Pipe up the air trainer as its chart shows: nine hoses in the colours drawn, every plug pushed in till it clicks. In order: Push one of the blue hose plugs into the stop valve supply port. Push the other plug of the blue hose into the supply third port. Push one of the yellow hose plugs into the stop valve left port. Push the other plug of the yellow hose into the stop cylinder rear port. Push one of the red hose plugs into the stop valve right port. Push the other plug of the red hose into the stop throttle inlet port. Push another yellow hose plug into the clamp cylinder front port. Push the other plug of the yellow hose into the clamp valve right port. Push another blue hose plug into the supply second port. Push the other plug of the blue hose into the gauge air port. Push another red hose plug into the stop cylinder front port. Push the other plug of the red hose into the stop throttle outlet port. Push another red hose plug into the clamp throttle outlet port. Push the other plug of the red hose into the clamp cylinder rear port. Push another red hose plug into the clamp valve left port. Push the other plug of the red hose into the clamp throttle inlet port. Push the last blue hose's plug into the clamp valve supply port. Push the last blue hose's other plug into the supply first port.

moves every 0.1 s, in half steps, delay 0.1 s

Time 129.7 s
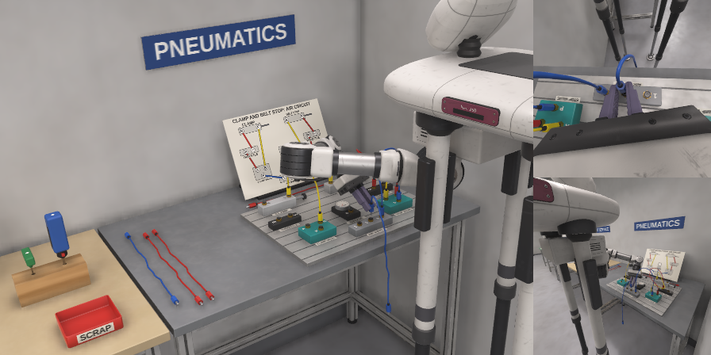C524 R573707650551571452432500427015e517642595

hold
hold
hold
hold
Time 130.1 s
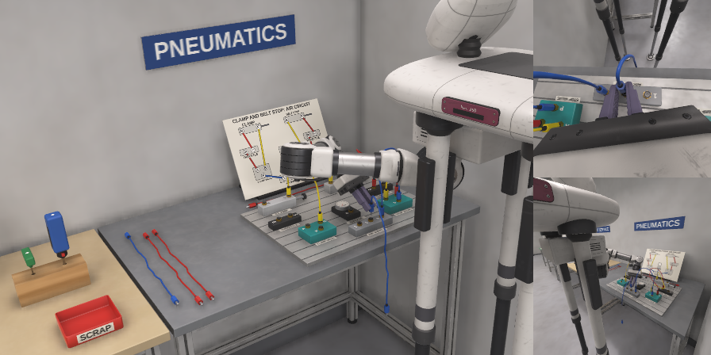C524 R573707650551571452432500427015e517642595

R501482498502500501500
R501464496
R502454492505500505500
R501452488506500508500
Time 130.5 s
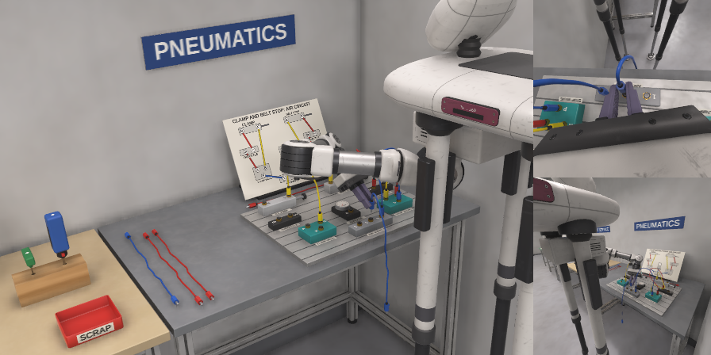C524 R573702650551572453432500427015e517637593

R502446484510500509500
R501442482511500511500e509458457
R499436479518500519500
R496432476522500525500
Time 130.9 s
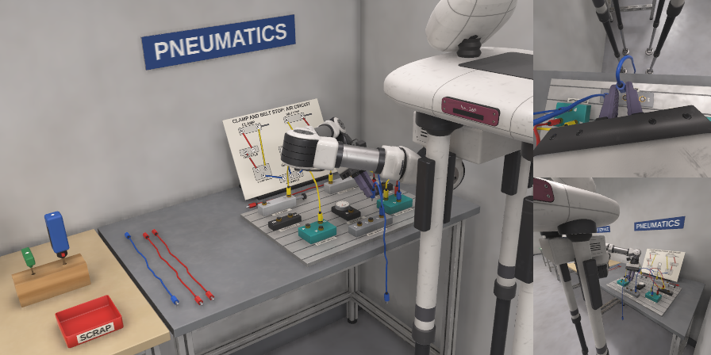C524 R573692647545579458432501427015e519630587

R495428474528500528500e528448425
R491428471527500530500e523478421
R488428468526500528500e525486422
R484428467524500525500e531484423
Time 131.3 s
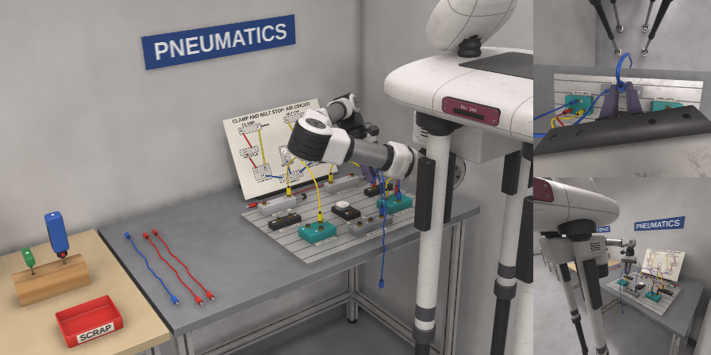C524 R572677641527593475432500427015e524620571

R480426468520500524500
R476426467519500522500
R471426468518500519500
R468428471518500519500e542488437
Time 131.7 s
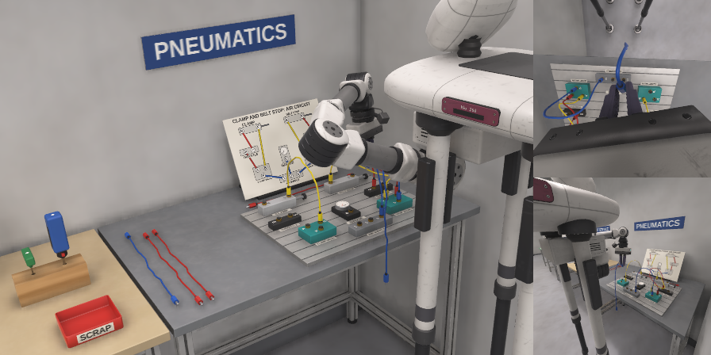C524 R567659633508599493432500427015e534617552

R465426474516500517500e540488444
R461426475514500516500
R454422477513500514500
R449420482511502513500
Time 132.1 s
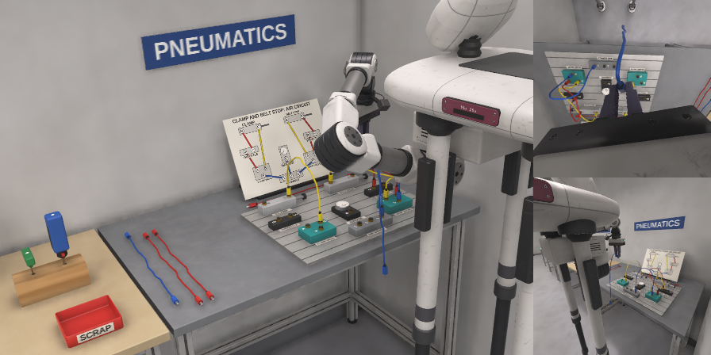C524 R561645628497600504432501427015e539615543

R444418485510504511500e521486483
R438420485508504510500e530476481
R433428488508504510500e520482489
R427440493510508511500e505496497
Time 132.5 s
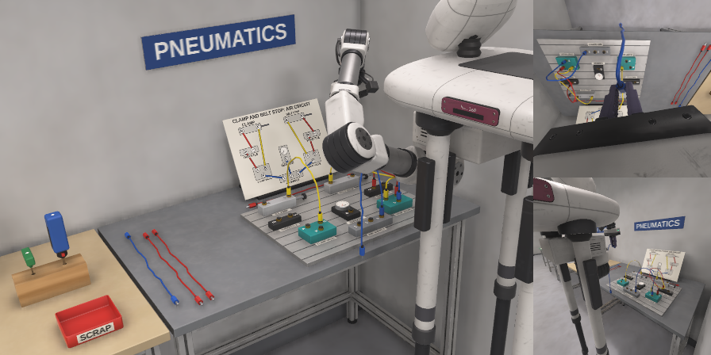C524 R548626624488598512430500429015e545613539

R421456500510512509500e501502498
R418468503508516508500e505498495
R417474509508522508500e503498497
R416478513510526509500e492504506
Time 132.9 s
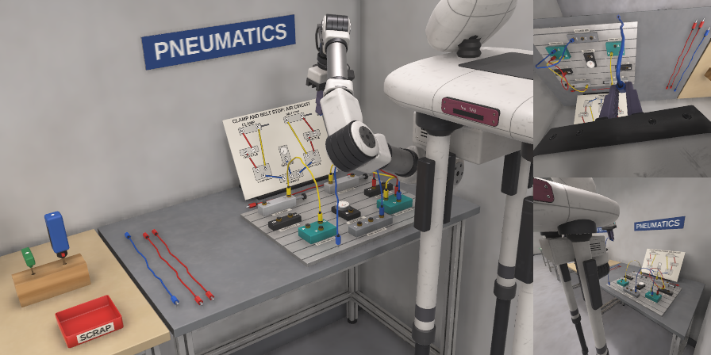C524 R533618624484597519424501435015e545613538

R414486519510530509500e492504508
R413492522509532506500e483508516
R417494523507534506500
R421500526507536504500
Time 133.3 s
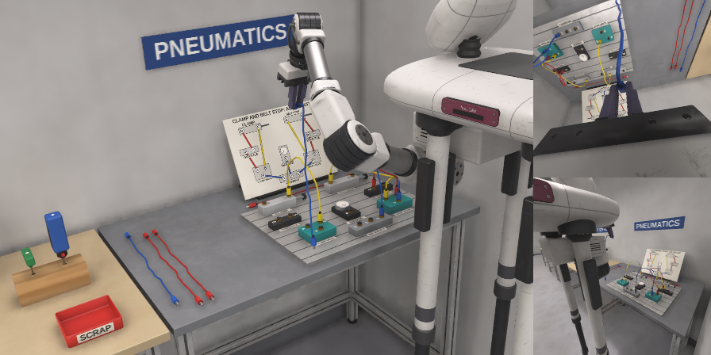C524 R513614627486594530411501455015e541615542

R426502528507538504500
R433504528508540502500e470514535
R439502527508542502500e479502534
R443502526508542502500e477502539
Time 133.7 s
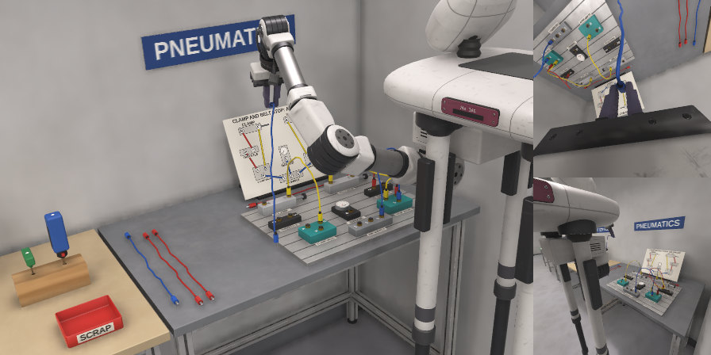C524 R499614632493592537402501479015e535618549

R447502527506540502500e472506551
R450502526506536502500e471510554
R455502521504532501500
R460502518502528501500
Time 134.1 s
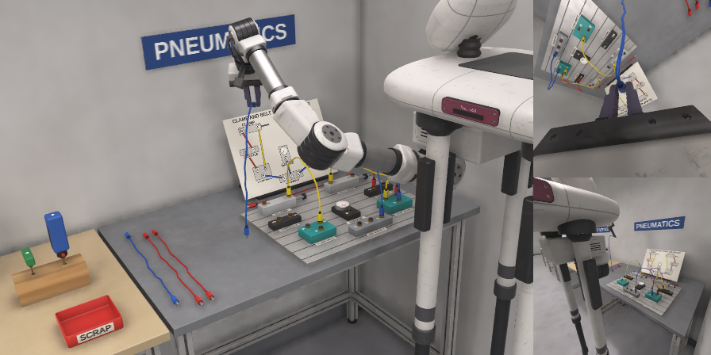C524 R487614638506590543401501511015e528619562

R465502515499524502500
R467504514499520502500
R472502511499516502500
R477502508500514500500
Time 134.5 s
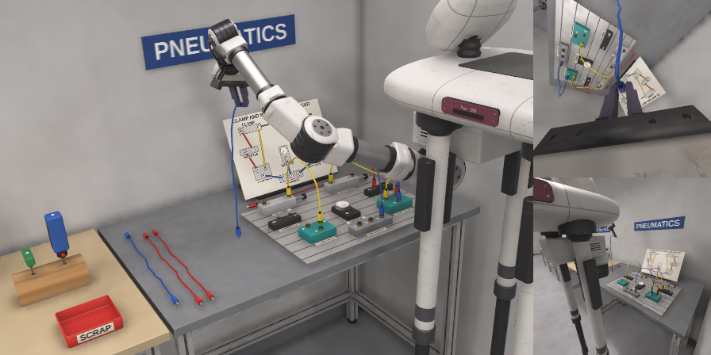C524 R480615641512590542404500527015e526618569

R482504506500514500500
R486506505498512501500
R493504504498508501500
R496502501498506501500
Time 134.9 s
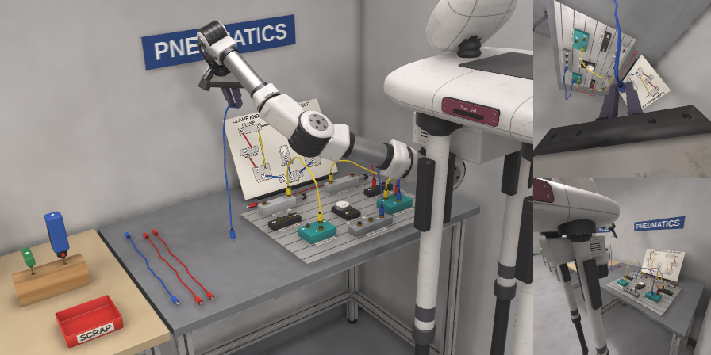C524 R475616643516590540407500537015e525617577

R498502499
hold
hold
hold
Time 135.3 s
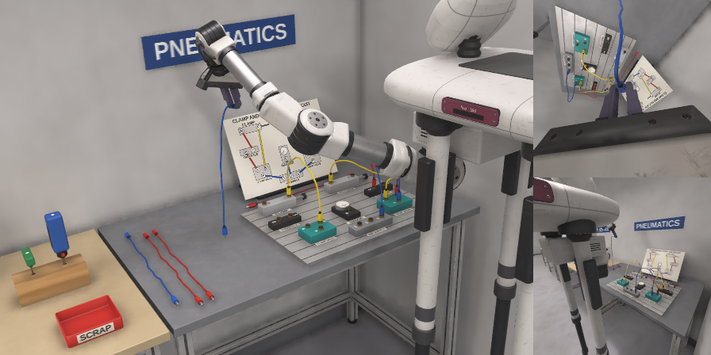C524 R475616643517591539408500539015e524617578

hold
hold
hold
hold
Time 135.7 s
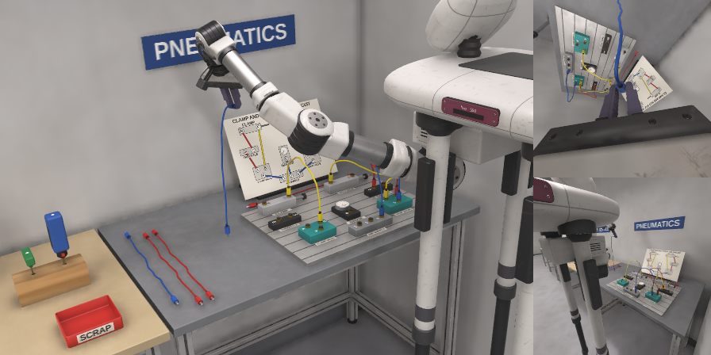C524 R475616643517591539408500539015e524617578

hold
hold
hold
hold
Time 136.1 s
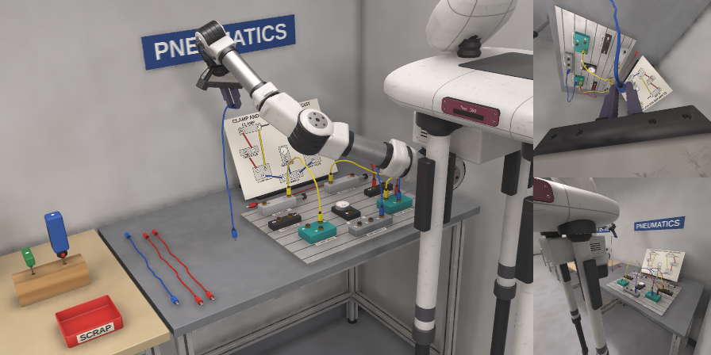C524 R475616643517591539408500539015e524617578

hold
hold
hold
hold
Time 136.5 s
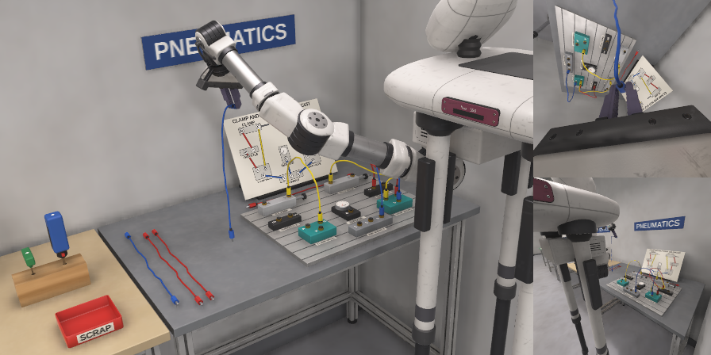C524 R475616643517591539408500539015e524617578

hold
hold
hold
hold
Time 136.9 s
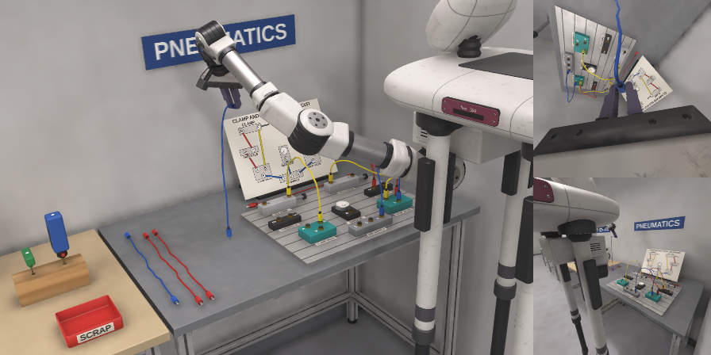C524 R475616643517591539408500539015e524617578

hold
R508520500e500508477
R519538499498500501500e504514455
R535552501495500503500e508518440
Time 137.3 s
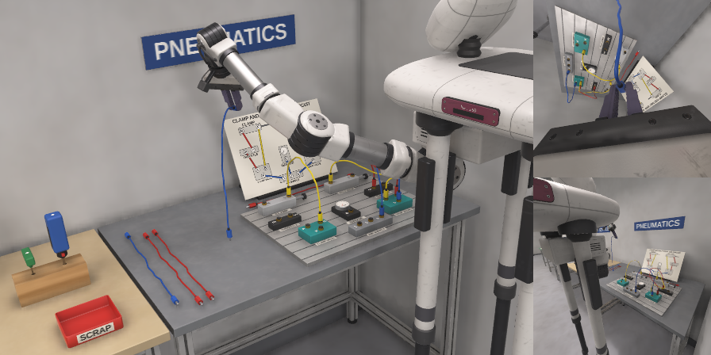C524 R477620643516591538408500539015e525618573

R555558504493500502500e508522438
R588560513488498505500
R618560517481496507500
R629564512473494509500
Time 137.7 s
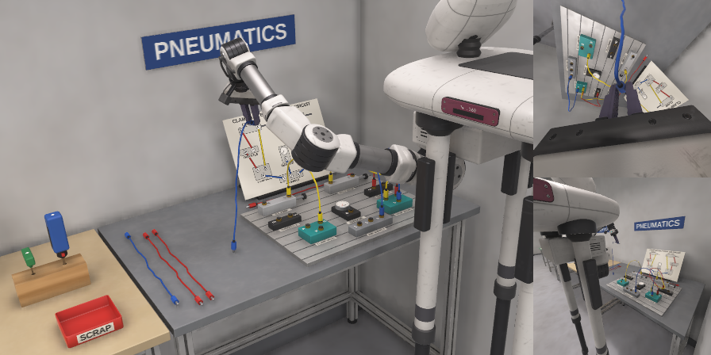C524 R491631645512594532407499538015e526622563

R626572500466488510500
R622580485458480511500
R621586472449470511500e517456505
R623590473447464511500e502466532
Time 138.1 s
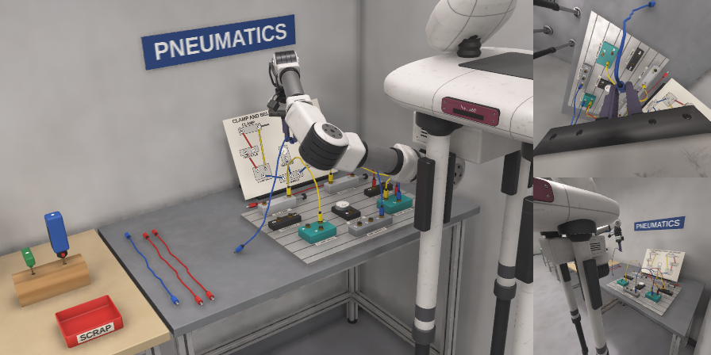C524 R520650643500600501403500523015e532616556

R625594480448462507500e484484562
R629598489449460503500e470498583
R631598498452456500500e472494606
R619598511455456496500e476494622
